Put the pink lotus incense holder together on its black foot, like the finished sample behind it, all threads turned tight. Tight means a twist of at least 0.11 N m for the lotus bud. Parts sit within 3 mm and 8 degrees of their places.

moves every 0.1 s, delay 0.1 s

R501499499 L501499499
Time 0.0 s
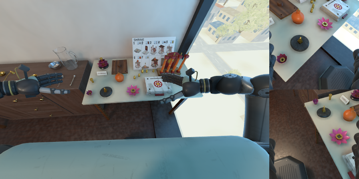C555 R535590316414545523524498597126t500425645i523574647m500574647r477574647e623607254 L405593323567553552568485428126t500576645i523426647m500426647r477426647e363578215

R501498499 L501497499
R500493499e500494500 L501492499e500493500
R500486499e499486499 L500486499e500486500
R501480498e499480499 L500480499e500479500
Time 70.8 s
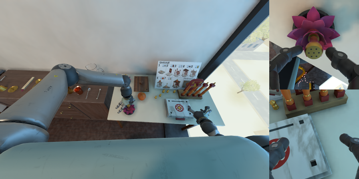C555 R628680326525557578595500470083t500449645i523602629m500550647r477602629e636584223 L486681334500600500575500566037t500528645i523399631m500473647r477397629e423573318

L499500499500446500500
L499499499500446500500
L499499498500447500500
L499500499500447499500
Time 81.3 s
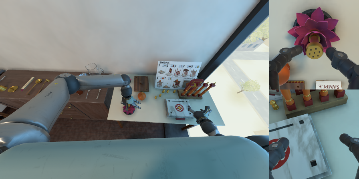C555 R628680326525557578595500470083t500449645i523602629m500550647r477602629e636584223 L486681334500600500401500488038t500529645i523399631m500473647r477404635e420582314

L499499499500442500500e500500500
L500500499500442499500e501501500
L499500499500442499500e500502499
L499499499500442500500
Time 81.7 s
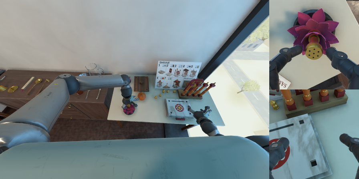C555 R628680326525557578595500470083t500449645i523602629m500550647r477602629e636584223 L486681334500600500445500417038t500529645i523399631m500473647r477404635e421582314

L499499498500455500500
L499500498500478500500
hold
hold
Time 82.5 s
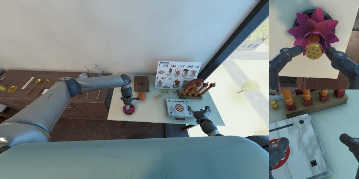C555 R628680326525557578595500470083t500449645i523602629m500550647r477602629e636584223 L486681334500600500494500400033t500527645i523400631m500476647r477401632e420585312

Lt500495500m500505500
Lt500495500m500505500r500498498
Lm500506500
Lt500501500m500502499
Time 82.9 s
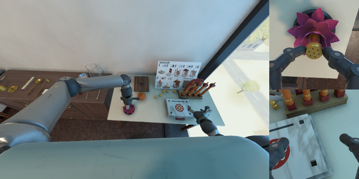C555 R628680326525557578595500470083t500449645i523602629m500550647r477602629e636584223 L486681334500600500493500400025t500522645i523400632m500479647r477399631e420585312

Lt500493497i500499499m500513495r500500499
Lt500485494i500502501m500524489r500502502
Lt500479491i500505504m500532484r500505504
L499499498500513500500t500480492i500506505m500531485r500506505
L499499498500536500500i500505503r500507505e502489506
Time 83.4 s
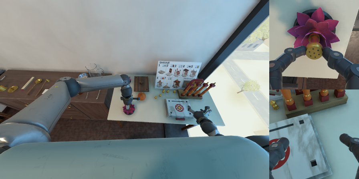C555 R628680326525557578595500470083t500449645i523602629m500550647r477602629e636584223 L486681334500600500491500400022t500521644i523406636m500481646r477404635e420585313

L500499499500552500500i500503502r500506504
L500501499500557500500i500502502
L499501499500557500500i500506503r500505503e505484507
L499501499500558500500i500504502r500506503
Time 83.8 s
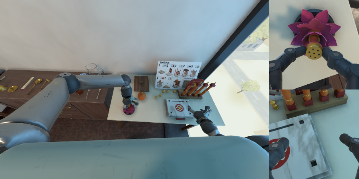C555 R628680326525557578595500470083t500449645i523602629m500550647r477602629e636584223 L486681334500600500425500434022t500520644i523409639m500481646r477410639e422578316

L499501499500558500500i500501501r500506503
L499501499500558500500r500505503
L499501499500558500500r500506503e509483507
L499501499501558501500
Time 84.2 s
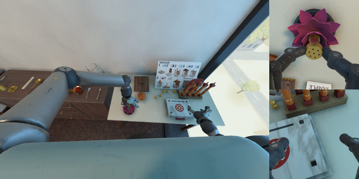C555 R628680326525557578595500470083t500449645i523602629m500550647r477602629e636584223 L486681334501600500401501514022t500520644i523414642m500481646r477417643e424571319

L499501499501559501500
L499501499500557500500
L499500500500557500500e512483505
L499500500500559501500
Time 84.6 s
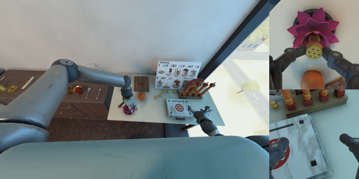C555 R628680327525557578595500470083t500449645i523602629m500550647r477602629e636584224 L486681334500600500438500578022t500520644i523413641m500481646r477421645e427566320

L500500500501558501500
L499500500501558500500
L499500500501558500500e508493502
L499500500501558500500e504500501
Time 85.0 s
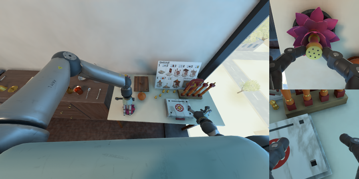C555 R628680327525557578595500470083t500449645i523602629m500550647r477602629e636584224 L486681334500600500531500595022t500520644i523413641m500481646r477421645e432558322

L499500500500557500500e501504500
L499501500500558501500e499505499
L499501500501558500500e502502500
L499500500501558500500e501500500
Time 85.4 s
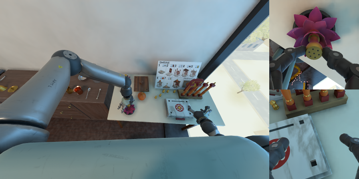C555 R628680327525557578595500470083t500449645i523602629m500550647r477602629e636584223 L486682334500600500592500538022t500520644i523413641m500481646r477421645e432558322

L500500500501559500500e501502500
L500501500501558500500e501500500
L500501500501557500500e502500500
L500500500500558500500
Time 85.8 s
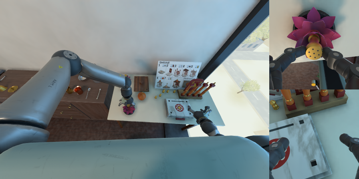C555 R628680327525557578595500470083t500449645i523602629m500550647r477602629e636584224 L486682334500600500589500454022t500520644i523413641m500481646r477421645e433558322

L500500500500546500500
L500500500501522500500
hold
hold
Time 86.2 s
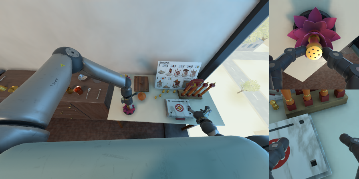C555 R628681327525557578595500470083t500449645i523602629m500550647r477602629e636584223 L486682334500600500553500415022t500520644i523413641m500481646r477421645e435555323

Lt500485494m500523490r500501500
L500500500500499500500t500495499i500499500m500508498
Lt500501500m500500501r500499500
Lm500499500r500499500
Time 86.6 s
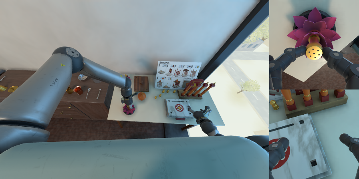C555 R628680327525557578595500470083t500449645i523602629m500550647r477602629e636584223 L486682334500600500553500415024t500521644i523413641m500480646r477422645e435555323

Lt500501500
Lm500500499
Lt500503500m500498500
Lt500504500m500496500
Lt500505500
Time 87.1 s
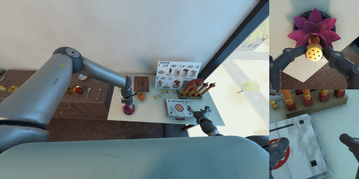C555 R628680326525557578595500470083t500449645i523602629m500550647r477602629e636584223 L486682334500600500554500416029t500524644i523412641m500478646r477421645e435555323

Lt500503500i500496497m500497500r500492496
Li500490493m500498500r500486492
Li500489492r500483489
Li500490492m500499500r500485489
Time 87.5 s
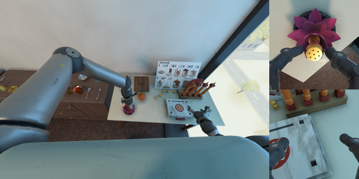C555 R628680326525557578595500470083t500449645i523602629m500550647r477602629e636584223 L486682334500600500554500416035t500527644i523404635m500475646r477409638e435555323

L499498499i500494495m500499500r500489492
L499497499500496500500
L499498499500476499500i500496496r500496497e487514498
L499499499500454499500t500501500
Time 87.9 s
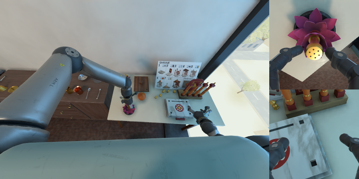C555 R628680326525557578595500470083t500449645i523602629m500550647r477602629e636584223 L486681334500600501566500425036t500527644i523399631m500474647r477398630e433557322

L498500498499444499500
L499499499500443500500
L499500499500443500500i500498498
L500500499500442499500
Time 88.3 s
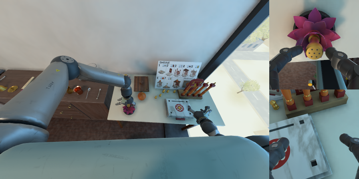C555 R628680326525557578595500470083t500449645i523602629m500550647r477602629e636584223 L486681334500600500600500500037t500528644i523401633m500474647r477397629e427565320

L499500498500442499500
L499500499500442500500i500498498
L499500499500442500500
L499499499500442500500i500495496e498512496
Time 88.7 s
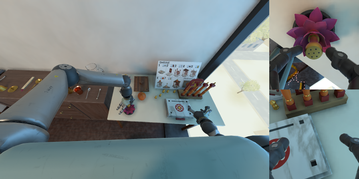C555 R628680326525557578595500470083t500449645i523602629m500550647r477602629e636584223 L486681334500600500564500577037t500528644i523403634m500474647r477397629e423574318

L499499498500442499500
L500499499500442499500
L499500498500442500500
L499500499500442500500i500498498
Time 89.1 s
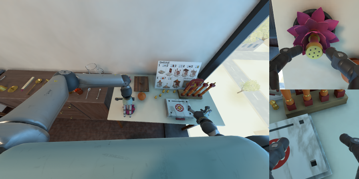C555 R628680326525557578595500470083t500449645i523602629m500550647r477602629e636584223 L486681334500600500483500599037t500528644i523399631m500474647r477397629e421580315

L499500499500442499500e499511495
L499499499500443499500e500503499
L499499499500442500500i500497498e502499501
L499500499500442500500e503497502
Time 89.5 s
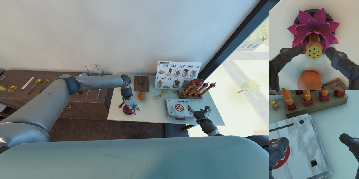C555 R628680326525557578595500470083t500449645i523602629m500550647r477602629e636584223 L486681334500600500413500550037t500528644i523399631m500474647r477397629e421582314

L500499499500443499500i500498498e501500500
L500499499500442499500e501501500
L499499499500441500500e501502499
L499499499500442500500e502498501
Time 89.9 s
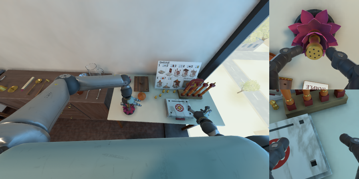C555 R628680326525557578595500470083t500449645i523602629m500550647r477602629e636584223 L486681334500600500406500466037t500528644i523397629m500474647r477397629e421583314

L499499498500442499500e500500500
L499499499500442499500e500499501
L499500499500442499500
L499500499500446500500e500508496
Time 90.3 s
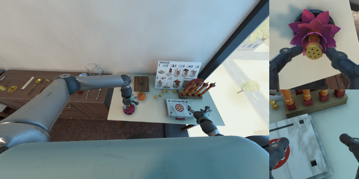C555 R628680326525557578595500470083t500449645i523602629m500550647r477602629e636584223 L486681334501600500465501406037t500528644i523397629m500474647r477397629e420583313

L498500498500466500500
hold
hold
hold
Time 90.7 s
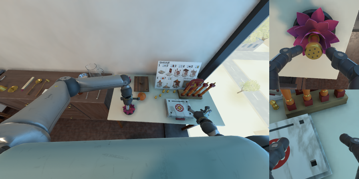C555 R628680326525557578595500470083t500449645i523602629m500550647r477602629e636584223 L486681334500600500495500400037t500528644i523397629m500474647r477397629e420585313

L499498499500500500500t500498500m500503500
Lt500496500m500505500
hold
Lt500496500m500505500
Lt500496500m500505500
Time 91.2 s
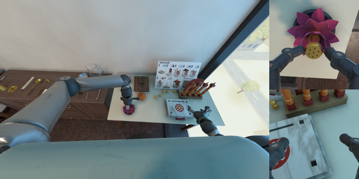C555 R628680326525557578595500470083t500449645i523602629m500550647r477602629e636584223 L486681334500600500495500400030t500526644i523397629m500477647r477397629e420585313

Lt500496501m500501500
Lt500496501m500499500
Lt500501500m500503499
Lt500493497i500503503m500515495r500502501
L500499499500503500500t500486494i500506505m500527489r500505504
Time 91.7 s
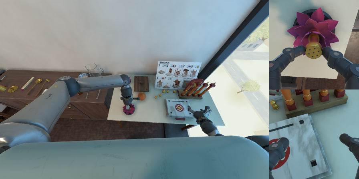C555 R628680326525557578595500470083t500449645i523602629m500550647r477602629e636584223 L486681334500600500495500400026t500522645i523397629m500478647r477397629e420585313

L500499499500522500500t500480491i500506505m500533484r500506505
L500499499500543500500t500481492i500506505m500531485r500506505
L499500499500552500500t500480492i500506505m500531485r500506505
L499501499500554500500i500506505r500506505e506487507
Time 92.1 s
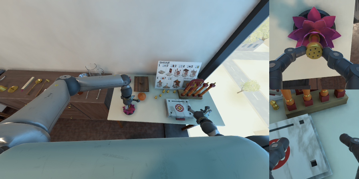C555 R628680326525557578595500470083t500449645i523602629m500550647r477602629e636584223 L486681334500600500454500411022t500521644i523403634m500481646r477404635e421582314

L499501499500553501500i500507505r500507505
L499501499500553501500r500506504
L499501499500554500500e507485507
L499501499500554500500i500502501r500503502
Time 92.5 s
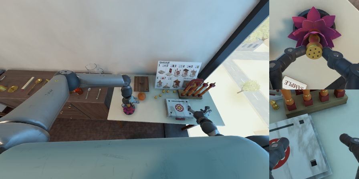C555 R628680326525557578595500470083t500449645i523602629m500550647r477602629e636584223 L486681334500600500404500472022t500521644i523411640m500481646r477411640e423575317

L499501499500553500500i500503502r500503502
L499501499500554500500
L499501499500554501500i500503502r500501500e511483506
L499501499500554501500i500501500
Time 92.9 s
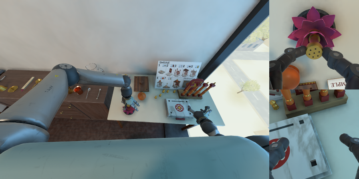C555 R628680327525557578595500470083t500449645i523602629m500550647r477602629e636584223 L486681334500600500413500550022t500521644i523413641m500481646r477414642e426568320

L499501499500553501500r500501500
L499500500500554500500m500530486r500503502
L499501500500554500500i500503502r500505502e509490503
L499501500500554500500i500505502r500504502e507494502
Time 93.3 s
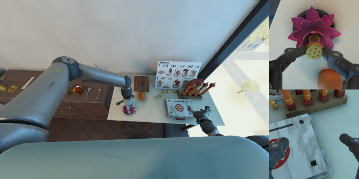C555 R628680327525557578595500470083t500449645i523602629m500550647r477602629e636584223 L486681334500600500476500597022t500521644i523414642m500481646r477416643e429562322

L499500500500553500500e502500500
L499501500501553500500i500502501r500503501e502502500
L499501500501554500500i500503501e501500500
L499500500501554500500e501502500
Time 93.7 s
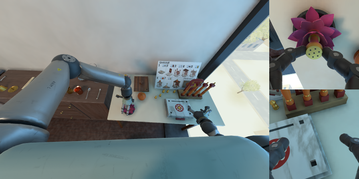C555 R628680327525557578595500470083t500449645i523602629m500550647r477602629e636584224 L486682334500600500553500585022t500521644i523419644m500481646r477421645e430561322

L499501500500553501500e502502500
L499501500500554500500e502502500
L499501500500554500500e501501500
L499501500501554500500e501502500
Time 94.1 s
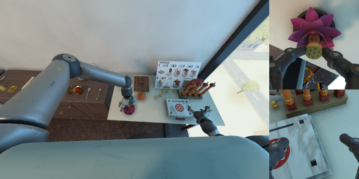C555 R628680327525557578595500470083t500449645i523602629m500550647r477602629e636584224 L486682334500600499598500520022t500521644i523422645m500481646r477422645e430562322

L499500500501553500500e501500500
L499501500500550500500e499504499
L500501500500532500500
hold
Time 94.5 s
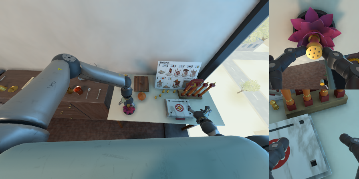C555 R628680327525557578595500470083t500449645i523602629m500550647r477602629e636584224 L486682334500600500586500449022t500521644i523422645m500481646r477422645e430562322

L500501499500502500500
hold
Lt500485494m500524490
Lt500495499m500508498
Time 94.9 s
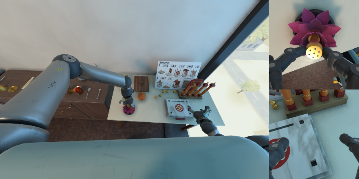C555 R628680327525557578595500470083t500449645i523602629m500550647r477602629e636584223 L486682334500600500584500445022t500521644i523422645m500481646r477422645e430562322

Lt500501500m500500501
Lm500499500
Lt500501500
L499500500t500501500m500500499
Lt500503500m500498500
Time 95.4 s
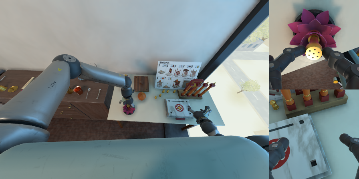C555 R628680326525557578595500470083t500449645i523602629m500550647r477602629e636584223 L486682334500600500584500445026t500523644i523422645m500478647r477422645e430562321

Lt500506500i500492496m500495500r500492496
Lt500506500i500486492m500495500r500484491
Lt500504500i500486492r500483490
L499499499t500501500i500487491r500485490
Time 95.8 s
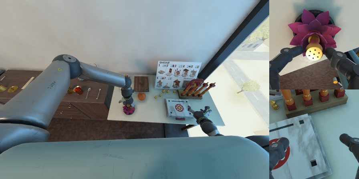C555 R628680326525557578595500470083t500449645i523602629m500550647r477602629e636584223 L486682334500600500584500445037t500528644i523411639m500474646r477409638e430562321

L499498499i500490493r500490492
L499497499500497500500i500492494r500493494
L499497498500480500500r500495496
L499499498501461499500i500496497
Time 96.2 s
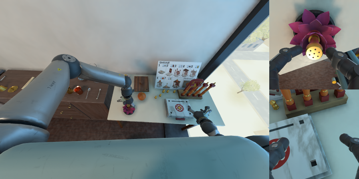C555 R628680326525557578595500470083t500449645i523602629m500550647r477602629e636584223 L486681334500600500590500456037t500528644i523401632m500473646r477399630e429563321

L499500498501452499500i500497498
L498500499500455500500i500497498
L499500499500471500500
L499499499500489500500
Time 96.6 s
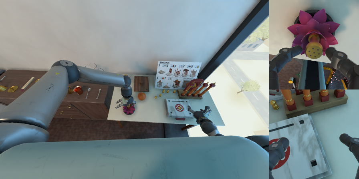C555 R628680326525557578595500470083t500449645i523602629m500550647r477602629e636584223 L486681334500600500599500514037t500528644i523397629m500473646r477397629e426568320

hold
hold
L500500499m500501500
L501500499t500496500m500505500
hold
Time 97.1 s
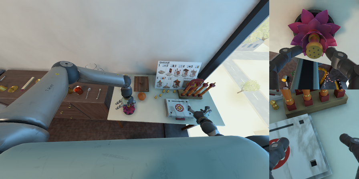C555 R628680326525557578595500470083t500449645i523602629m500550647r477602629e636584223 L486681334500600500599500516037t500528644i523397629m500473646r477397629e426569320

Lm500505500
Lt500496500m500505500
Lt500496500m500499500
Lm500499500
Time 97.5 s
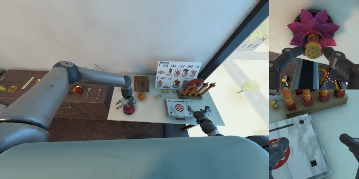C555 R628680326525557578595500470083t500449645i523602629m500550647r477602629e636584223 L487681334500600500599500516028t500524644i523397629m500478647r477397629e426569320

Lt500496501m500499500
Lt500496501
Lt500496500
L499502499t500497499m500508498r500501501
L499504499500501500500t500489495i500503503m500520493r500504504
